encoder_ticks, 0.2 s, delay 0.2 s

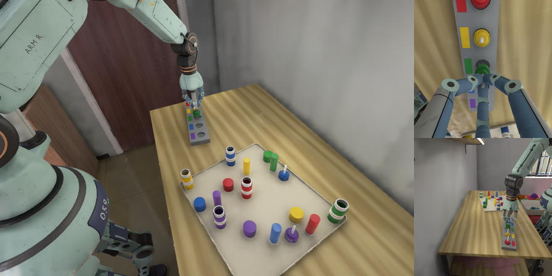R joints -37 49 83 -4 43 80, 460 354 84, 0 0 -100, 77 -64 0, 1, tips 0 -9 146, 6 4 147, -9 5 146. Torso joints 310. Base. Camera 328 -394 551, 16 74 -66, 95 -30 -11
1629,2609,2993,1997,2539,2958,1,0,-9,146,6,4,147,-9,5,146,310,0,0,2048

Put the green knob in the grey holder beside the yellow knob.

1630,2624,3001,1999,2503,2957,0,0,-2,143,-2,0,143,-1,0,142,310,0,0,2048
